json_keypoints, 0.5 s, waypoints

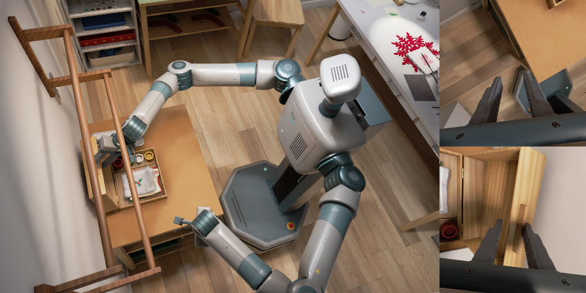R 864 -168 248, 61 -1 -79, 79 -2 61, 38. L 563 190 221, -6 -16 -98, -35 -92 17, 39. Base. Camera 739 435 1448, -26 -40 -88, -93 34 13
{"right": {"points": [790.9, -166.0, 343.2, 841.6, -167.2, 230.7, 887.3, -168.2, 266.2]}, "left": {"points": [570.1, 209.0, 339.1, 552.3, 162.4, 226.1, 572.8, 216.9, 215.8]}, "base": [0.0, 0.0, 0.000]}

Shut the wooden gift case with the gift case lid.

{"right": {"points": [765.4, -165.1, 359.4, 805.8, -166.3, 243.6, 849.5, -167.2, 270.1]}, "left": {"points": [570.2, 209.0, 339.1, 552.4, 162.4, 226.1, 572.9, 216.9, 215.8]}}
